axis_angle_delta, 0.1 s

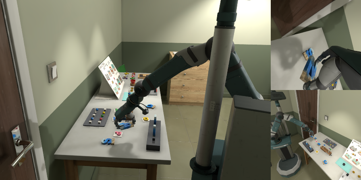R 133 566 108, 42 2 -91, -46 87 -20, 44, tips 14 6 125, 15 85 125, 6 45 62. Base. Camera -695 180 635, 87 35 -35, 38 -93 2

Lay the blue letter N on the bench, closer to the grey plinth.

position: -3.6 -1.5 -1.9; rotation: 0.81 -0.07 0.59 6.4; gripper: 2.9; thumb: 0.1 1.9 -0.1; index: 0.1 -2.0 -0.2; middle: 0.0 0.0 0.0
base: 0.0 0.0 0.0
